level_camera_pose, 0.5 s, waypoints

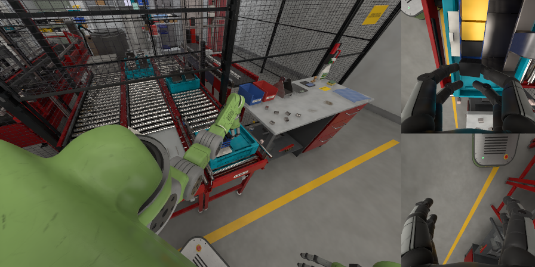R 433 687 -45, 0 100 0, -73 0 68, 126, tips 18 -74 147, 18 74 147, -18 74 147, -18 -74 147. L 200 636 610, 8 100 2, -37 1 93, 31, tips 18 23 146, 18 -24 147, -18 -17 144, -18 17 145. Base. Head 43 46. Camera 885, 0 72 70, 100 0 0
R608672239500600500427500568126t500500500i500500500m500500500r500500500 L550659402508600502463501593031t500500500i500500500m500500500r500500500 B500500500 E500500

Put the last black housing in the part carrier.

L550664402508600502463501593016t500497499i500507498
